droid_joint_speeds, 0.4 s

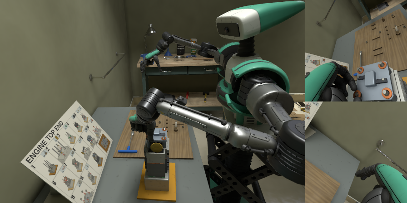R joints 93 68 -68 113 77 -78 35, 507 -245 321, 0 1 -100, 98 17 1, 96, tips 15 -13 123, 23 104 125, 6 106 125, -10 40 66, -22 39 59. L joints 100 97 -87 117 117 -67 -41, 390 332 245, 0 -1 -100, -53 85 -1, 5, tips 18 -32 107, 18 -60 108, 6 -45 66, -10 -42 59, -22 -41 53. Torso joints 279. Base. Camera 241 828 646, 22 -87 -44, -97 -22 -4

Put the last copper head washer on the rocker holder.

[0.00, 0.00, 0.00, 0.00, 0.00, 0.00, 0.00, 0.00, 0.000, 0.000, 0.000, 0.000, 0.000, 0.000, 0.000, 0.000, 0.000, 0.000, 0.000, 0.000, 0.000, 0.000, 0.000, -0.02, 0.00, -0.02, 0.00, -0.01, 0.03, -0.02, 1.00, 0.000, 0.000, 0.000, 0.000, 0.000, 0.000, 0.000, 0.000, 0.000, 0.000, 0.000, 0.000, 0.000, 0.000, 0.000, 0.000, 0.000, 0.000, 0.000]
